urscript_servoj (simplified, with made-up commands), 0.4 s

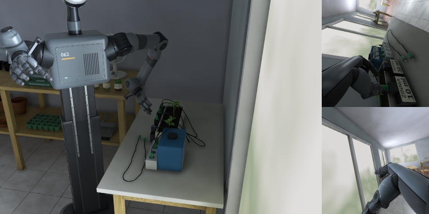R joints -52 100 76 139 -136 46 -56, 504 -207 636, 72 51 -47, 69 -58 44, 96, tips 17 -13 122, 29 106 123, 6 107 125, -18 107 121. L joints -50 78 -72 94 -97 -92 125, -30 411 146, 41 54 -73, -90 36 -24, 14, tips 17 -25 123, 25 -67 125, 6 -44 75, -13 -41 67. Torso joints 849. Base. Camera 1576 -243 997, -82 37 -43, 41 91 1
right: servoj([-0.9012, 1.7437, 1.3263, 2.4196, -2.3768, 0.8031, -0.9720])
right: rq_move(0)
right: set_thumb([0.017, -0.013, 0.122])
right: set_index([0.029, 0.106, 0.123])
right: set_middle([0.006, 0.107, 0.125])
right: set_ring([-0.018, 0.107, 0.121])
left: servoj([-0.8782, 1.3661, -1.2568, 1.6427, -1.6843, -1.6091, 2.1824])
left: rq_move(218)
left: set_thumb([0.017, -0.025, 0.123])
left: set_index([0.025, -0.067, 0.125])
left: set_middle([0.006, -0.044, 0.075])
left: set_ring([-0.013, -0.041, 0.067])
set_torso([0.849])
set_base([0.000, 0.000, 0.0000])

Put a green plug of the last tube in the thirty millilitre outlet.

right: servoj([-0.9016, 1.7436, 1.3257, 2.4190, -2.3775, 0.8022, -0.9718])
left: servoj([-0.8154, 1.3956, -1.2987, 1.5914, -1.8488, -1.4925, 2.0731])
left: rq_move(217)
left: set_index([0.025, -0.068, 0.125])
set_base([0.000, 0.000, 0.0002])
